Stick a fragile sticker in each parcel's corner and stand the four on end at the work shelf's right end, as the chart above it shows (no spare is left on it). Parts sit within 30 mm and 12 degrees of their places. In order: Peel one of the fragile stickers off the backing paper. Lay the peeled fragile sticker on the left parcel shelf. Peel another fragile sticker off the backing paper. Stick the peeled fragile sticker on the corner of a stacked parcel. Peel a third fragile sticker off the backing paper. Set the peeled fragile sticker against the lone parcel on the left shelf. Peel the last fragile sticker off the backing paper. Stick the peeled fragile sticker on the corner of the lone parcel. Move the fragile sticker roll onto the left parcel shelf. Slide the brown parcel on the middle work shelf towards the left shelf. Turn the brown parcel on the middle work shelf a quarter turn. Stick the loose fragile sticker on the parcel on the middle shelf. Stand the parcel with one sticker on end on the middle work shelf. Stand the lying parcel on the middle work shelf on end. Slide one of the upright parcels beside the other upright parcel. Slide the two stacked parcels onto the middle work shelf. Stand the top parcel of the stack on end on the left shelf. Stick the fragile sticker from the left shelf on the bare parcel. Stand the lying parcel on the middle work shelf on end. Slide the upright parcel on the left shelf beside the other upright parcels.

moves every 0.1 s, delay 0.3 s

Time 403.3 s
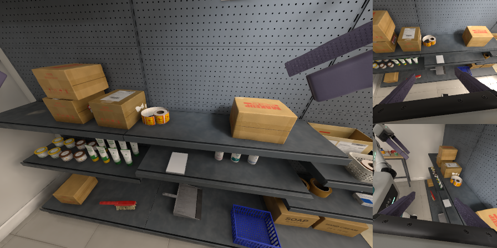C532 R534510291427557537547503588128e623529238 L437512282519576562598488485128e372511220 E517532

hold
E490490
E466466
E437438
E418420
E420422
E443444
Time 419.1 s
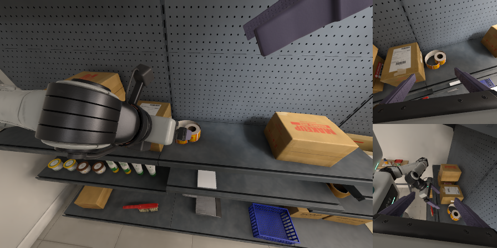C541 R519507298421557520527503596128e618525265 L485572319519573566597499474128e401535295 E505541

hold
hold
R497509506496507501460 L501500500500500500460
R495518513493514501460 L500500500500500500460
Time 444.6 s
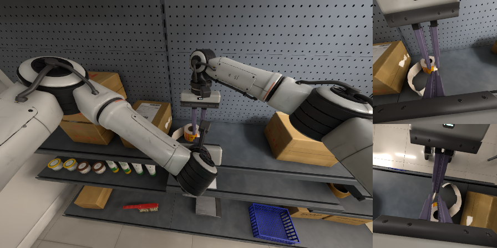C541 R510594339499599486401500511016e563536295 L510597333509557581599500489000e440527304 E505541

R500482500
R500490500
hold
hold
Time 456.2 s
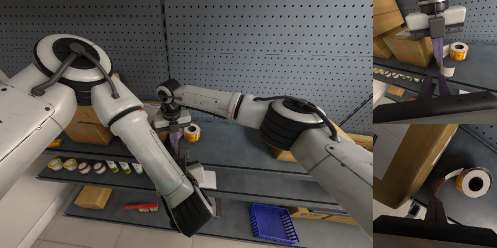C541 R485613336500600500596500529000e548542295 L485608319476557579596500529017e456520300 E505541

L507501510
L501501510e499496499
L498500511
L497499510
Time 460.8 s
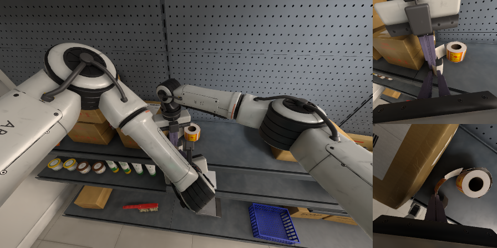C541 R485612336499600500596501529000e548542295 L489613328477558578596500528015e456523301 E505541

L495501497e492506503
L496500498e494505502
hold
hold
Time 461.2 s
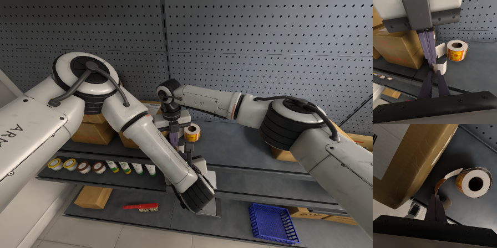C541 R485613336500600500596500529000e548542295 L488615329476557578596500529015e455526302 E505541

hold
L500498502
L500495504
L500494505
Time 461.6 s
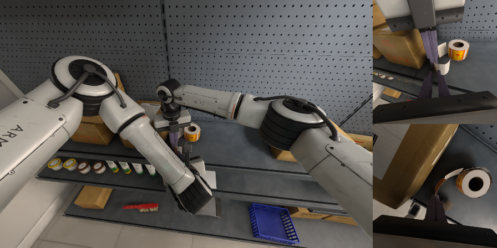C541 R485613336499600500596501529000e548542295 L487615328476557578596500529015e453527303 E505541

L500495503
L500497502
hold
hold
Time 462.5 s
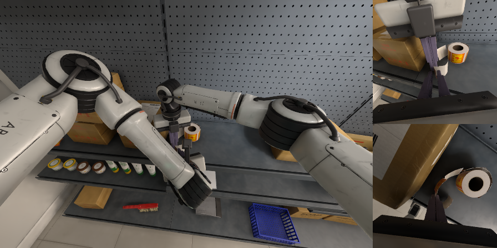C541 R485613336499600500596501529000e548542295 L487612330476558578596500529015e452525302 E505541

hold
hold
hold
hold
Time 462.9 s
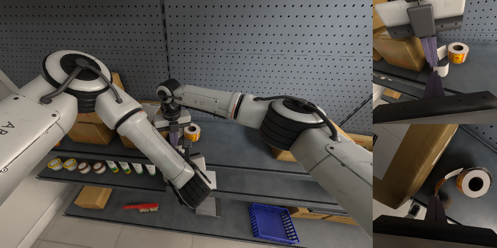C541 R485613336500600500596500529000e548542295 L487612330476558578596500529000e452525302 E505541

R500500500500500500516 L500500499
L501500498
L502500493
L503500486
L504498479
L503495480
R500493499500500500510 L501488484
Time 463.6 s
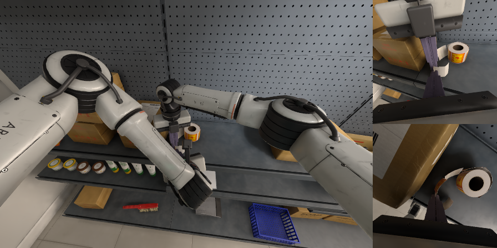C541 R485613336500600500596500529000e548542295 L487612329476558578596500529000e452525302 E505541

R500481500 L497476488
R500473500 L495470492e493479496
R500472500 L495472495e491478496
R500479500 L497480497
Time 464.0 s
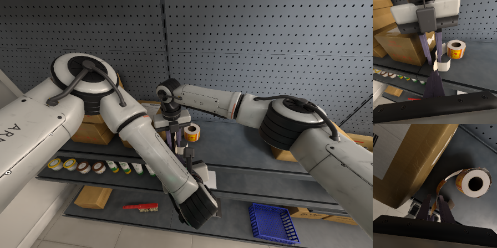C541 R485611336500600500596500529026e548541295 L488610321477558578596500528000e455525302 E505541

R500491500
R500498500 L500499500
hold
L500500500
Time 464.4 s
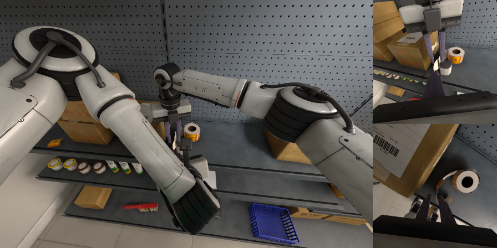C541 R485600336499600500596500529026e548536295 L487598318477558578596500528000e451517301 E505541

L492494501499501503500
L478484502497504507500
L466476503494507511500
L460472504493509513500
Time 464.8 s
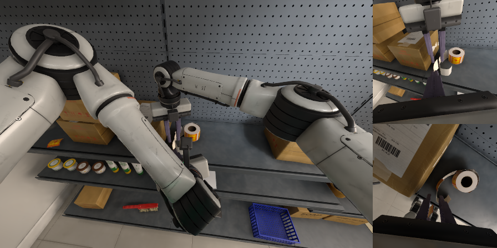C541 R485600336500600500596500529026e548535295 L486598318476558578596501528000e450516300 E505541

R500501504501503500500 L458471504493509514500
R500503512502508500500 L459471504493509515500e448470476
R499504518503512500500 L461472504493509515500
R499505519504514501500 L464472504493509515500
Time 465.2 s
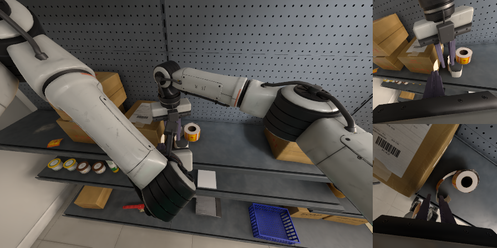C541 R485600336500600500596500529026e548535295 L473588319475560576597516518000e435506297 E505541

R499505519504514501500 L466473503492508515500
R500504519504513500500 L467474503492508515500
R499503514504510500500 L467475504493509515500
L467475504493509515500e464499467
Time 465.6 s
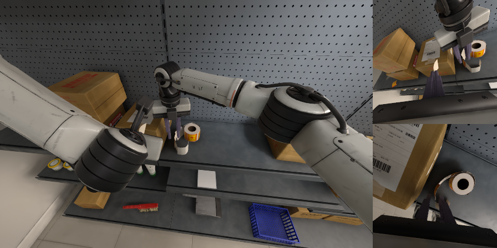C541 R485602343499600504599500513026e545536294 L456576321473562573592538502000e412496285 E505541

R500500501 L468475504493509515500e468501467
L469474504493509515500
L468474503493509515500
L468475504493509515500e474517479
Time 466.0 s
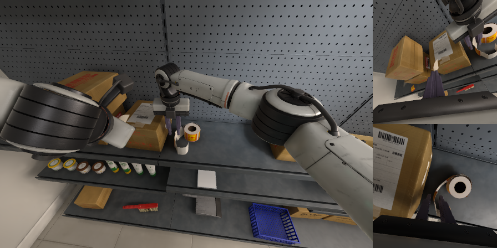C541 R485603348500600509600500498026e542537294 L442564323469564570581557484000e393494271 E505541

L468475504493509515500e477520483
L468474504493509515500
L468473504493509515500
L468474504493509516500e486518490
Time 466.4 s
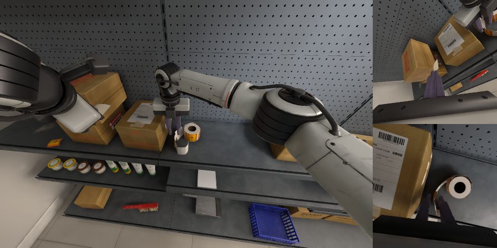C541 R485603349500600509600500499026e542536294 L428553324464564568564570467000e380499259 E505541

L468475506493509516500
L467477510492509515500
L468478519493509514500
L470482531494508514500
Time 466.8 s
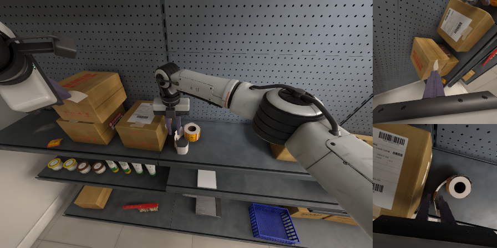C541 R485603349500600509600500499026e542536294 L414541326460563566541577452000e372507252 E505541

L474489541495507512500e503503512
L480497548496505509500e507499518
L484501552497504507500e511492519
L486502553498504506500
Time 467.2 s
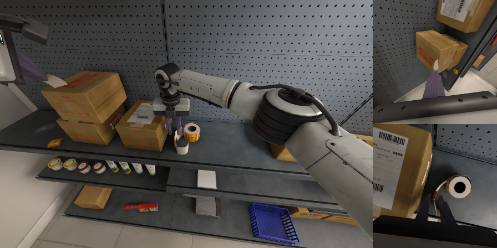C541 R485603349500600509600500499026e542536294 L400532334455562565518577439000e370511250 E505541

L487503552499504505500
L487503553499504505500
L487503553498504506500
L487503553498504506500
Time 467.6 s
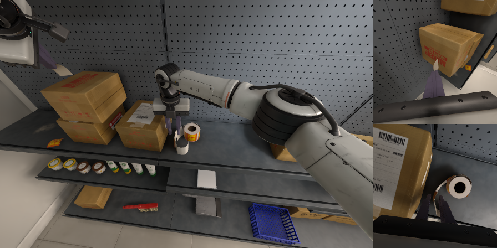C541 R485603349500600509600500499026e542536294 L391532356453561564505574433000e374509259 E505541

L489502549499504505500e523496526
L491502541499504504500
R500500500 L495501528500503503500
L499500513
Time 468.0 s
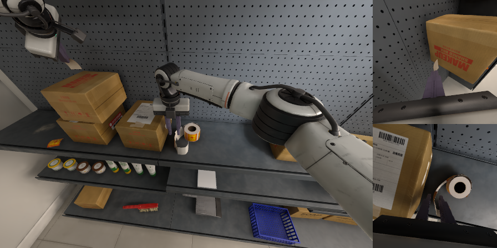C541 R485603348500600509600500499026e542536294 L384533379451559564496572430000e383507271 E505541

hold
L501500500
hold
R499506500 L500507500
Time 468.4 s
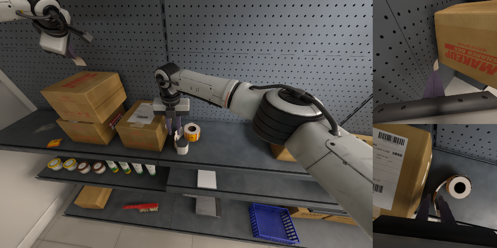C541 R485603349500600509600500499026e542536294 L381534391451558565490570430000e389506278 E505541

R499516500500499500500 L500516499
R499522500 L500521498
R500524500 L500519497
R500518500500500500474 L500515494
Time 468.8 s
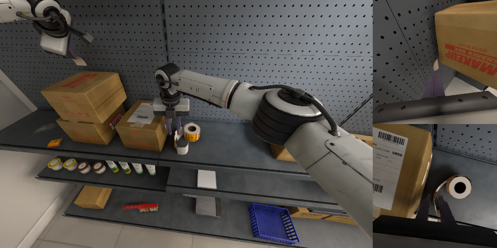C541 R485604349500600509600500499026e542537294 L381534391451558565490571430000e389507278 E505541

L500513492
R500501500 L499511492
L499511492
L499508494500500500514
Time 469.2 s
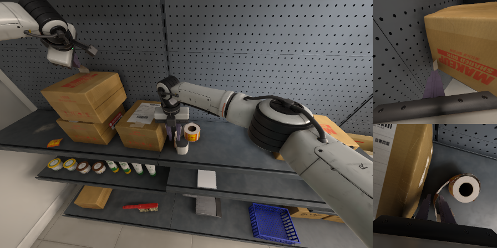C541 R485613348500600509600500500026e542542294 L381543390451558565490571430000e386510276 E505541

hold
L500501500
hold
hold
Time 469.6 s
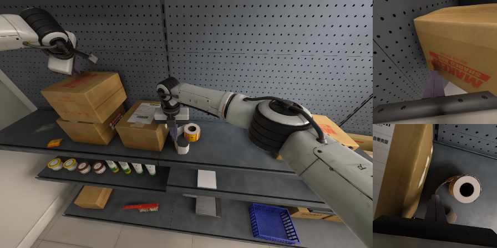C541 R485613348500600509600500500000e542542294 L381547386451557565490571430000e383512274 E505541

L500500501
R500499500500497500500 L501499502
R499498500500493500500 L501498503
R498498500500489500500 L500498503
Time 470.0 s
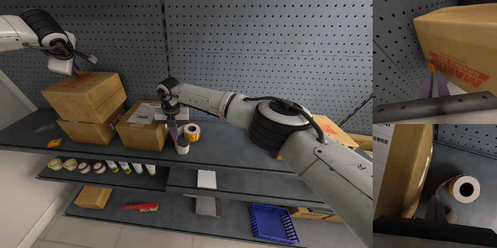C541 R485613349500600509600500500000e542542294 L381547386451557566490571430014e383512274 E505541

R497499499500485500500 L500498502
R497499499500488500500 L500496499
R498500500500494500500 L499493496
R499500500 L499489496
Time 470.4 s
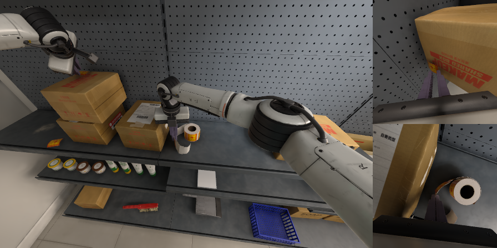C541 R484613348499600509600500509000e542542294 L381546387451558565490571430014e383511275 E505541

L500485501
L502483507
L502483512
L502487512
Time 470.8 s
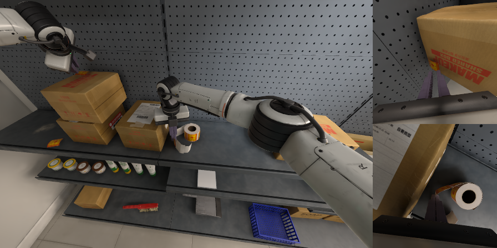C541 R484613348498600509598500521000e542542294 L381544386451558565490571430014e383511274 E505541

L501494506
L500498501500500500500
hold
hold
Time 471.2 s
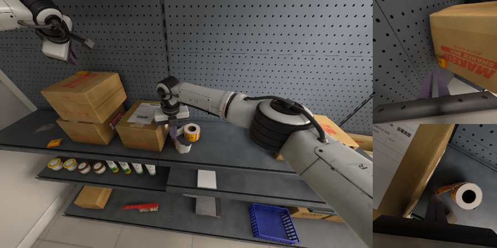C541 R484613348498600509598500521000e542542294 L382537390451558565490571430014e387508277 E505541

L500502501
L496511507e503501504
L493521513
R500500500 L495521511
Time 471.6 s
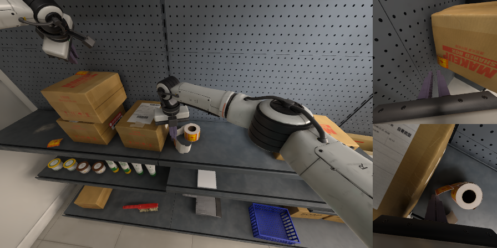C541 R484613348498600509598500521000e542542294 L382536391451558565490571430014e388508277 E505541

L498517505
L499513501
L499511500
L500507500
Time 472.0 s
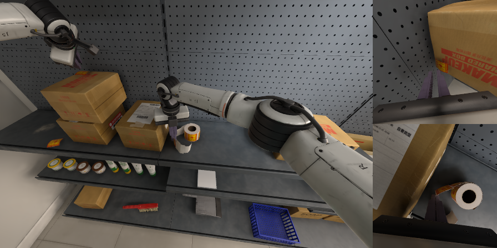C541 R484613348498600509598500521000e542542294 L380543394451558565490571430014e389510279 E505541

L500501499
L500490494
L499478488
L499471485
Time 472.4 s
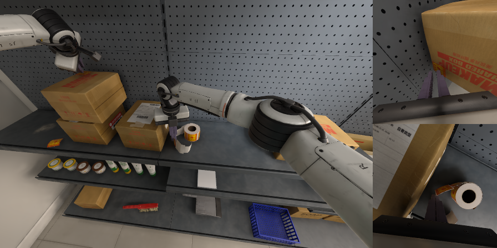C541 R484612348498600509598500521000e542542294 L379547395451557565490571430014e388511280 E505541

L500475486
L500485493
hold
hold
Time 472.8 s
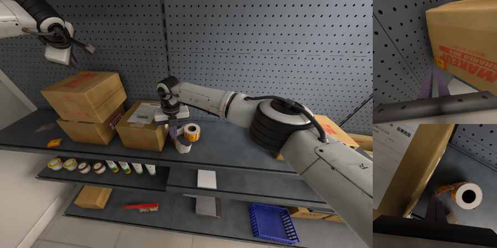C541 R484612348498600509598500521000e542542294 L379539391451558565490571430014e386509277 E505541

hold
hold
hold
L511501490503496494503
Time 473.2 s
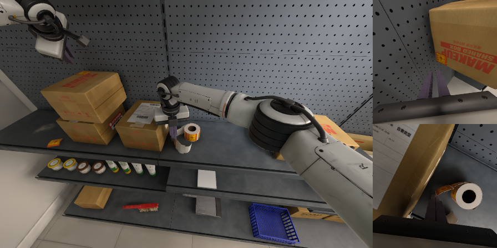C541 R484613348498600509598500521000e542542294 L379535389451558565490571430014e386508275 E505541

L523501480505493488500
L527500475506492486500
L528501475506492486500e494496490
L528502476506491486503
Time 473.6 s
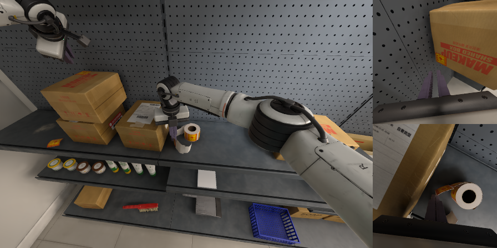C541 R484613348498600509598500521000e542542294 L381536387451559565495572431014e385508274 E505541

L528502476506491485500
L529501476506492485500
L529502476506492486500
L529504476506492486500
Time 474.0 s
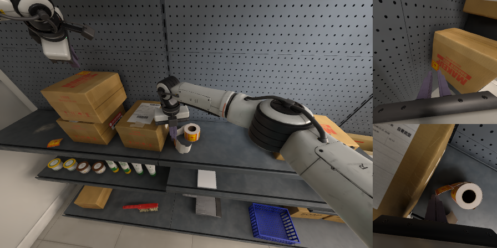C541 R484613348498600509598500521000e542542294 L393536376456562565519577439017e382507270 E505541

L530507477506491485500
L531511478506491485500
L532516479506492486500e501498500
L534520480506492486500
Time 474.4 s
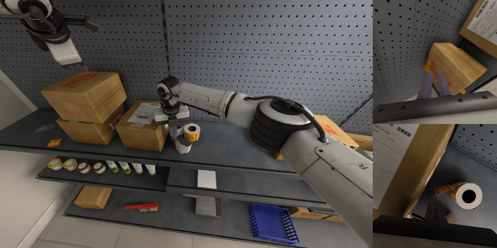C541 R484613348498600509598500521000e542542294 L406537366462564567542576451017e380507268 E505541

L536524481506491485500
L536529481506491485500
L537531482506492485500
L537531482507492485500
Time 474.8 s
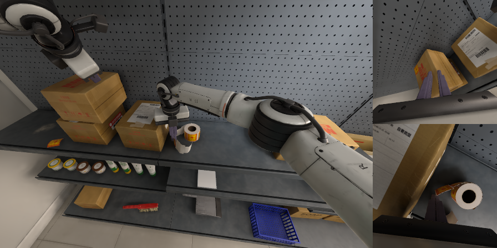C541 R484613348498600509598500521000e542542294 L421543356467565568564569465017e381507268 E505541

L538531482507492485500e517501519
L538532483506491485500e521500522
L537532483506491485500
L537531482506492485500
